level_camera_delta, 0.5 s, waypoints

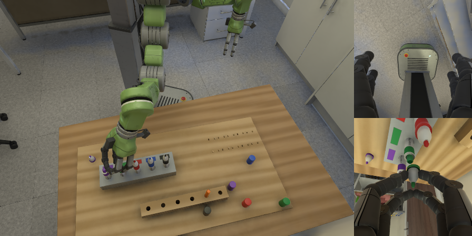R -188 676 260, -38 87 -33, 61 -3 -79, 12, tips 18 -13 146, 18 15 146, -18 6 143, -18 -6 143. L 290 752 950, 0 100 0, -26 0 -96, 126, tips 18 74 147, 18 -74 147, -18 -74 147, -18 74 147. Base. Camera 831, 2 84 55, 100 -2 0

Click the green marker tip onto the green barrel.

R502503507501500500488t500512495i500484494m500494497r500506497 L500500500500500500500 B500500500
